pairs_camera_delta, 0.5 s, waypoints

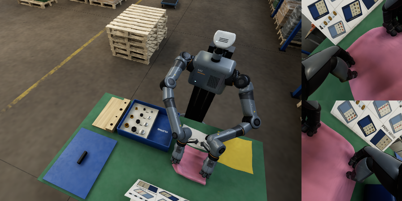R 191 407 1146, 1 58 81, -43 73 -52, 21, tips 17 28 123, 25 65 124, 6 65 125, -14 65 121. L 352 468 1099, 1 59 81, 43 -73 53, 21, tips 17 -28 123, 25 -66 125, 6 -65 124, -14 -66 121. Base. Camera 1985, 3 -65 -76

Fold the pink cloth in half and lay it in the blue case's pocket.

R: position x=+0 y=+2 z=+4 grip=+1 thumb thumb_x=+0 thumb_y=+0 thumb_z=+1 index index_x=+0 index_y=+1 index_z=+1 middle middle_x=+0 middle_y=+1 middle_z=+0 ring ring_x=+0 ring_y=+0 ring_z=+0 | L: position x=+0 y=+4 z=+4 rotation rx=+0.1 ry=+0.0 rz=+0.0 grip=+1 thumb thumb_x=+0 thumb_y=+0 thumb_z=+0 index index_x=+0 index_y=+1 index_z=+0 middle middle_x=+0 middle_y=+0 middle_z=+0 ring ring_x=+0 ring_y=+0 ring_z=+0
